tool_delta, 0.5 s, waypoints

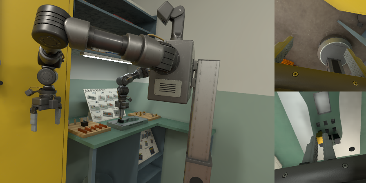R -105 331 1381, 0 100 0, 81 0 -59, 12. L -374 239 738, 0 100 0, 33 0 94, 110. Base. Camera 409, 1 9 100, 100 -8 0

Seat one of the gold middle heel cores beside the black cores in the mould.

R499499503500500500488 L500500500 B500500500
